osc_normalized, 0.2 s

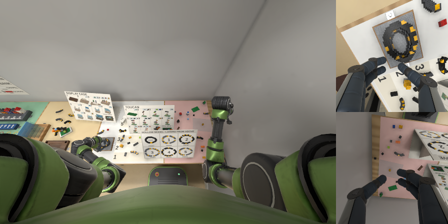R 451 -341 336, 0 0 -100, -21 98 0, 23, tips 0 -21 146, 12 19 147, -12 19 147. L 336 541 90, 2 5 -100, 90 -43 0, 25, tips 0 22 146, 12 -21 147, -12 -20 147. Base. Head 0 59. Camera 101 1 1029, 51 0 -86, 0 -100 0

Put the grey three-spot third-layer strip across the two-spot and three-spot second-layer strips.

[0.000, 0.000, 0.000, 0.000, 0.000, 0.000, 0.64, 0.000, 0.000, 0.000, 0.000, 0.000, 0.000, 0.000, 0.000, 0.000, -0.023, -0.163, 0.004, 0.052, -0.012, -0.458, 0.61, 0.000, 0.000, 0.000, 0.000, 0.000, 0.000, 0.000, 0.000, 0.000, 0.000, 0.000, 0.000, 0.000, 0.000]
